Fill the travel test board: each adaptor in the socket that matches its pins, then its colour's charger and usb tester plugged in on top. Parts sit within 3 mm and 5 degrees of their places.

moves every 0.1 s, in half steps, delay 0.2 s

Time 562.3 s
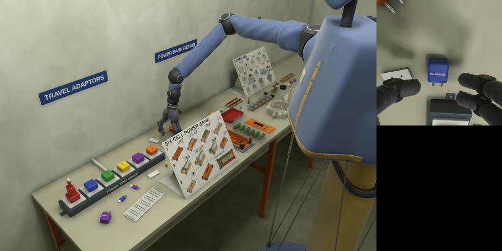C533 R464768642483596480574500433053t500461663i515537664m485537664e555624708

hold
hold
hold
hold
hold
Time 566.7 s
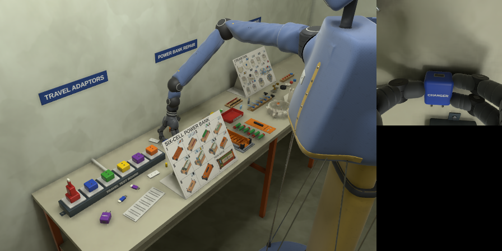C533 R463780643483597481575500434033t500470658i515526660m485526659e552630704

R493424489500486507500e514458513
R484410477499472513500
R465408454498458520500
R450420436499446525500
R434432419501438533500e473476482
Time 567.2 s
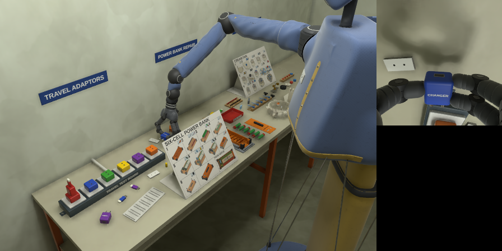C533 R458760636477594475588509453033t500470658i515526660m485526659e555620707

R431448416503436539500e468484479
R431462416505434542500
R429468415505432547500
R432480414508432549500
R433486417513434554500
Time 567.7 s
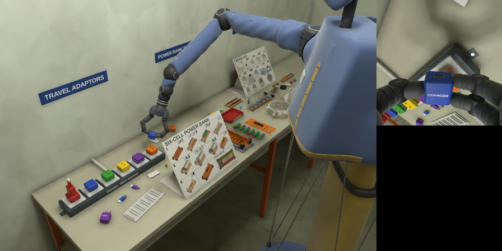C533 R441749616465586463592540504033t500470658i515526660m485526659e547616701

R432488414514434559500
R431492416515436562500e471552471
R432492414518438564500e464548463
R433492417522444566500
R431490416522446569500
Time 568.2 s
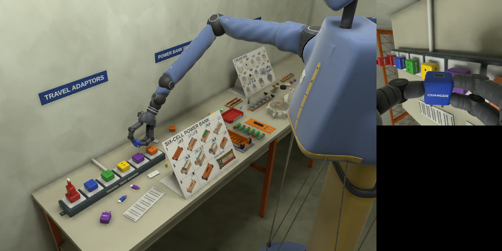C533 R421746591450568447536572559033t500470658i515526660m485526659e537623692

R434496415525450568500
R430492413527454569500e456562440
R429492412529458570500e459568436
R429498412529464570500e451562421
R426494408527468569500e446554406
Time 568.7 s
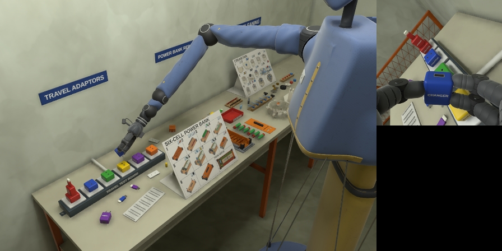C533 R404744570441550437470559575033t500470658i515526660m485526659e525633676

R424492404526474566500e444554393
R426498405525478561500
R430502410521484552500
R441508426518490541500
R464520451511494525500
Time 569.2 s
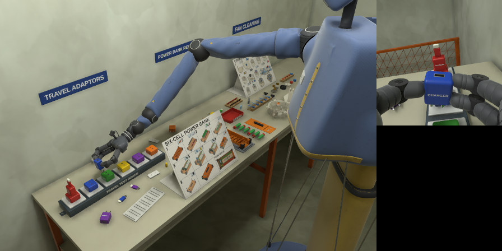C533 R382743544435529430429509570033t500470658i515526660m485526659e512645649

R484530477506498513500
R497526494501500505500
R500514496
R501504498501502503500
hold
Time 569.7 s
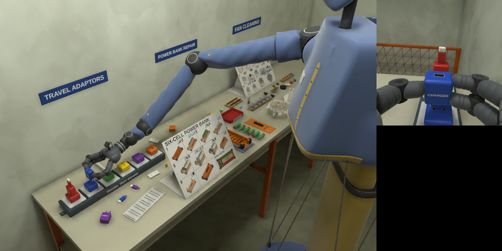C533 R378749540434526430427500568033t500470658i515526660m485526659e510654638

hold
hold
hold
R501500498
R499502497
R498504496498502499500
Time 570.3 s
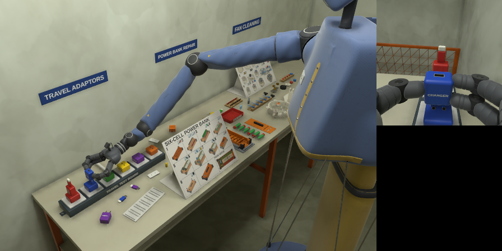C533 R378749539433525430428499569033t500470658i515526660m485526659e510654638

R495504497
R497506498
R498506499
R501506498
R502504497
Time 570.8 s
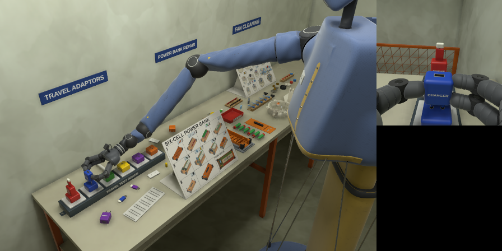C533 R377751539433525431428500570033t500470658i515526660m485526659e510657636

R502502497
hold
hold
hold
R504504498
R504510498
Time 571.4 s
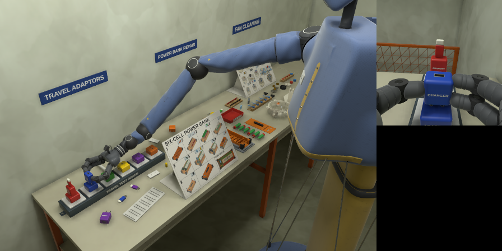C533 R377753539432525431428500570033t500470658i515526660m485526659e510659635

R504514498501500498500
R504518498
R504518498
R505518499
R505520499
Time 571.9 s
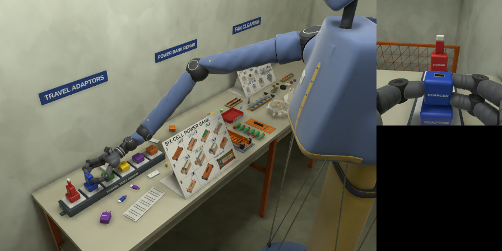C533 R377755539433525431428500570033t500470658i515526659m485526659e510661633

R505522499
hold
hold
R505508499t500513494i500489496m500489496
R505502499t500500499i500499500m500499500
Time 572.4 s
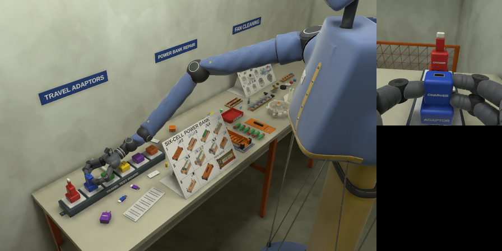C533 R377756539433525431428500570033t500470658i515526659m485526659e511662632

R505500499t500498500i500501500m500501500
Rt500498500i500502500m500502500
Rt500497500i500503500m500503500
Rt500495503i500509503m500509503
Rt500493505i500510503m500510503
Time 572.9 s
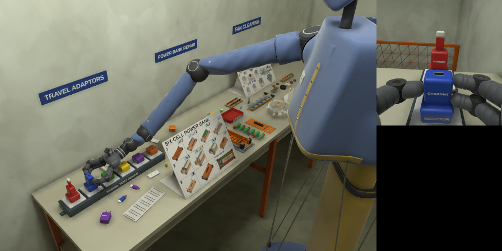C533 R377757539433526431428500570039t500467658i515529660m485529660e511661633

Rt500496503i500507503m500508503
R503494499i500502501m500502501
R509480508
R517458515
R518430520
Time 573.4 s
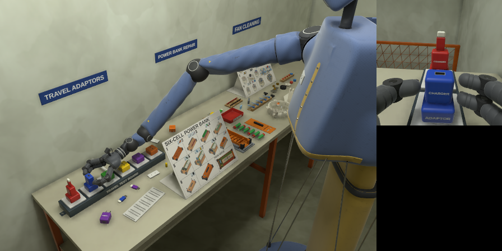C533 R378755541432526431429500570053t500462662i515537663m485537663e511660635

R517410519
R506388513
R496374507e496410535
R485364503e495408525
R482364499e496412519
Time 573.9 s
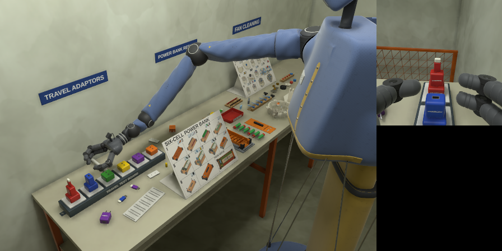C533 R380728545432526431429500570053t500462662i515537663m485537663e510639649

R479370500e500422516
R478368499e499422509
R473366498
R466370499
R456372500
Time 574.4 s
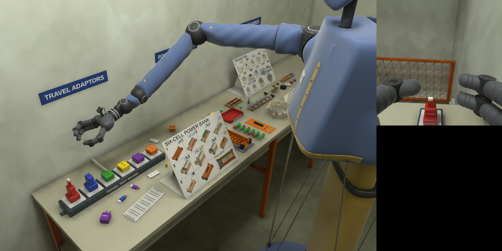C533 R374697545433526431428500570053t500462662i515537663m485537663e511615654

R452378499
R450390498
R453406498
R463426497
R473444498
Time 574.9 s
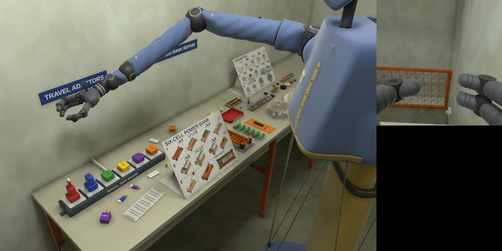C533 R361667545433526430428501570053t500462662i515537663m485537663e510601650

R487468499
R499486497
hold
hold
R502496497
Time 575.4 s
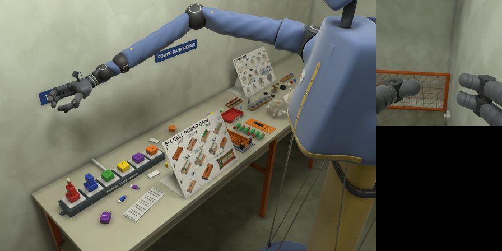C533 R357660545433526431428500570053t500462662i515537663m485537663e509598648

hold
hold
R503498495
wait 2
R502496497
hold
B501500501
B507500506
B514500512
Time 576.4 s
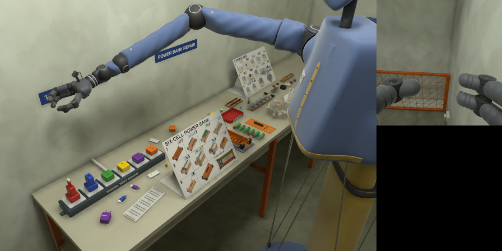C533 R357660545433526431428500570053t500462662i515537663m485537663e509598648

B522501519
B528502524
B533502529
B537502533
B539503535
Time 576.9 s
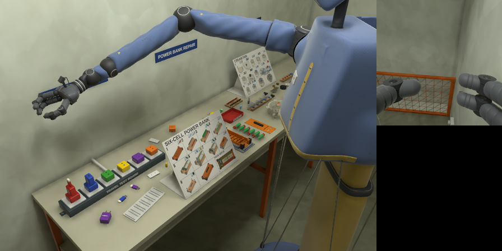C533 R344661523438526426423501564053t500462662i515537663m485537663e489599636

B540503535
B540502535
B538502533
B534502530
B528502525
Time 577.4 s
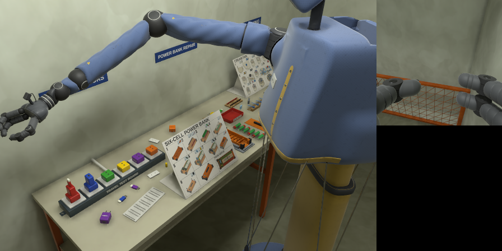C533 R328660484448526419416500554053t500462662i515537663m485537663e457598616

B522501519
B515501513
hold
hold
hold
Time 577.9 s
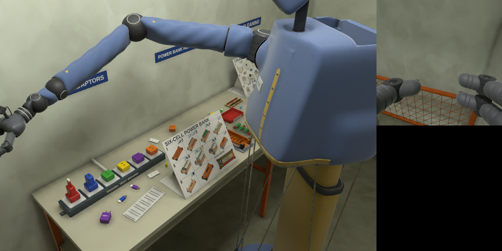C533 R322660465453526416413500549053t500462662i515537663m485537663e443597604

hold
hold
hold
hold
hold
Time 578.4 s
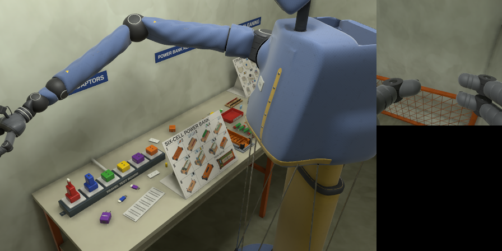C533 R322660465453526416413501549053t500462662i515537663m485537663e443598603

hold
R522504510503500499500t500506497i500495497m500495497
R541514522504500498500
R563524539507500495500
R577532550512500491500i500496499m500497499
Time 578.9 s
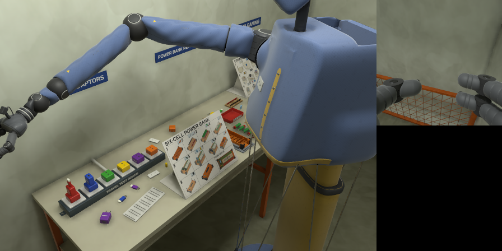C533 R326662467453527416413500549045t500466660i515533661m485533661e443596608

R592540561516500489500i500495500m500495500
R603542562520500486500m500495500
R605544566523500484500t500501499i500496499m500495499e529446554
R606542564526500483500t500506498i500493498m500493498e529440542
R603544565528500479500t500502499i500499499m500499499
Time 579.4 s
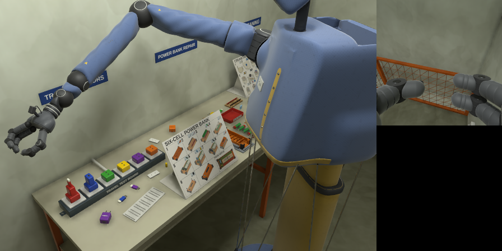C533 R349673484455543422414502550037t500468659i515528660m485528660e450584626

R605546566531500479500t500506499i500496499m500496499e527462541
R603548565531500479500t500500501i500503501m500503501e524478542
R602550564532500477500e520480530
R600554563532500477500m500503501e514492524
R596562561534502478500e507494509
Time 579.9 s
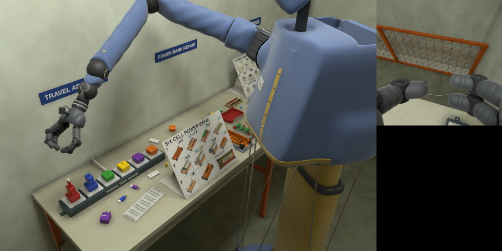C533 R378688504465570438415504552032t500472658i515526659m485526660e457574637

R587576553534502478500e496512500
R578588545535502476500e483522481
R564602537534502478500
R555612530533502480500
R548620526533502480500
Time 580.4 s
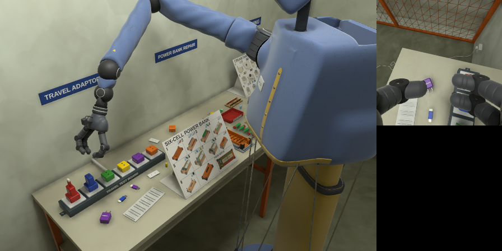C533 R398712518478590461416504555033t500471658i515527660m485527660e456577637

R544622524532502481500
R541622522531502483500e459546409
R539620521528502484500e462554411
R539620521525502485500e466564415
R539622521523502488500e470580425
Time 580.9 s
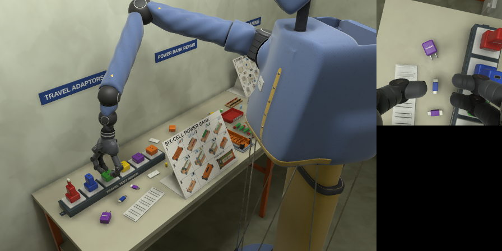C533 R408745525493599486418502557033t500471658i515527660m485527660e447587616

R532610516518502492500e478602459
R525596512514502492500e486624492
R517574510509502496500e493600500
R510550503505500499500e494558490
R505526496
